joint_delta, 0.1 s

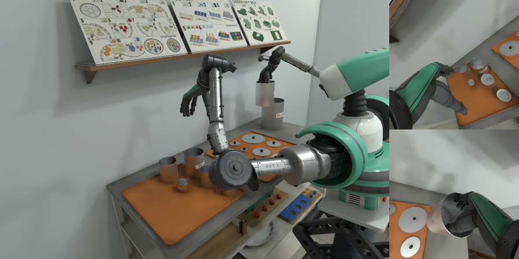R joints 120 41 -83 52 -107 89 -149, 649 -383 356, -7 4 -100, 91 -40 -8, 70, tips 17 14 128, 21 103 125, 2 95 130, -11 87 119, -18 34 62. L joints 98 69 -40 106 82 -108 30, 446 341 394, 0 0 -100, -100 0 0, 96, tips 15 12 123, 21 -106 124, 4 -106 125, -13 -107 122, -28 -104 102. Torso joints 238. Base. Camera -174 861 664, 73 -57 -37, -64 -76 -7

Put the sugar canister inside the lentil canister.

R501500500503499502502526t508465492i500500500m498515496r499510498l500500500 L499503501500501501499500 B518444500
